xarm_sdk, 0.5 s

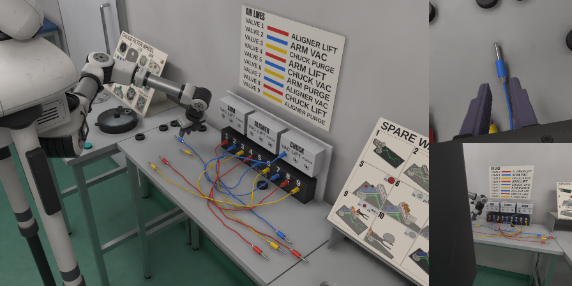R 757 108 61, 3 50 -87, 100 -7 -1, 23. Camera -101 -963 917, 57 60 -55, 72 -69 -1
arm.set_servo_cartesian([756.9, 108.1, 60.8, -179.7, -30.0, 85.6])
arm.set_gripper_position(175)

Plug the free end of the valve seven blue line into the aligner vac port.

arm.set_servo_cartesian([760.9, 132.8, 44.6, -179.7, -30.0, 85.7])
arm.set_gripper_position(151)
